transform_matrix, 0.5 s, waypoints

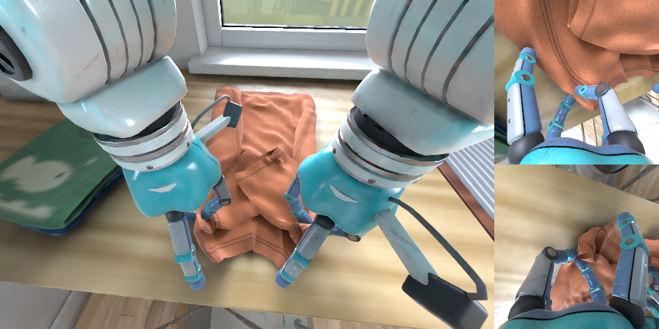R 244 -82 22, 0 8 -100, 57 82 6, 0, tips 0 -7 120, 76 0 121, 0 5 118, -75 0 122. L 255 63 22, -2 -8 -100, 12 -99 7, 0, tips 0 6 119, 76 0 122, 0 -8 121, -75 0 122. Base. Head 0 50. Camera 154 0 247, 64 0 -77, 0 -100 0
right matrix: -0.819 0.574 -0.003 0.244 0.572 0.816 0.079 -0.082 0.048 0.063 -0.997 0.022; gripper: 0.000; thumb: 0.000 -0.007 0.120; index: 0.076 0.000 0.121; middle: 0.000 0.005 0.118; ring: -0.075 0.000 0.122
left matrix: 0.992 0.124 -0.017 0.255 0.123 -0.990 -0.075 0.063 -0.027 0.072 -0.997 0.022; gripper: 0.000; thumb: 0.000 0.006 0.119; index: 0.076 0.000 0.122; middle: 0.000 -0.008 0.121; ring: -0.075 0.000 0.122
base: 0.000 0.000 0.000
head: 0.002 0.874

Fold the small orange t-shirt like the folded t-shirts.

right matrix: -0.819 0.574 -0.003 0.240 0.572 0.816 0.079 -0.089 0.048 0.063 -0.997 0.021; gripper: 0.037; thumb: 0.000 -0.026 0.123; index: 0.095 0.000 0.109; middle: 0.000 0.027 0.124; ring: -0.095 0.000 0.109
left matrix: 0.992 0.124 -0.018 0.253 0.123 -0.990 -0.075 0.069 -0.027 0.072 -0.997 0.022; gripper: 0.038; thumb: 0.000 0.027 0.123; index: 0.096 0.000 0.109; middle: 0.000 -0.026 0.123; ring: -0.092 0.000 0.112
base: 0.000 0.000 0.001
